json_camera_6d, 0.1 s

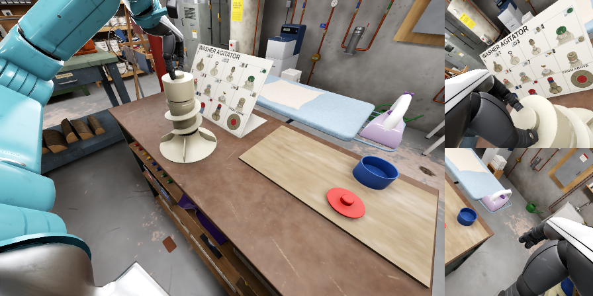R 465 35 -28, 0 74 67, 54 -56 62, 96, tips 15 -12 123, 21 106 124, 4 106 125. L -130 -221 480, 0 74 67, -23 65 -72, 22, tips 15 -20 124, 14 -69 125, 7 -44 63. Base. Head 33 42. Camera 428, 0 -74 -67
{"right": {"position": [0.465, 0.035, -0.028], "rotation": [-0.839, -0.365, 0.404, 0.544, -0.562, 0.623], "gripper": 0.096, "thumb": [0.015, -0.012, 0.123], "index": [0.021, 0.106, 0.124], "middle": [0.004, 0.106, 0.125]}, "left": {"position": [-0.130, -0.221, 0.480], "rotation": [0.973, 0.160, -0.169, -0.233, 0.654, -0.720], "gripper": 0.022, "thumb": [0.015, -0.020, 0.124], "index": [0.014, -0.069, 0.125], "middle": [0.007, -0.044, 0.063]}, "base": [0.000, 0.000, 0.000], "head": [0.577, 0.733]}

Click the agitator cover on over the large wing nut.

{"right": {"position": [0.465, 0.035, -0.028], "rotation": [-0.839, -0.365, 0.404, 0.544, -0.562, 0.623], "gripper": 0.096, "thumb": [0.015, -0.012, 0.123], "index": [0.021, 0.106, 0.124], "middle": [0.004, 0.106, 0.125]}, "left": {"position": [-0.130, -0.212, 0.487], "rotation": [0.973, 0.152, -0.176, -0.232, 0.649, -0.724], "gripper": 0.007, "thumb": [0.016, -0.034, 0.122], "index": [0.017, -0.055, 0.122], "middle": [0.007, -0.044, 0.063]}, "base": [0.000, 0.000, 0.000], "head": [0.575, 0.732]}
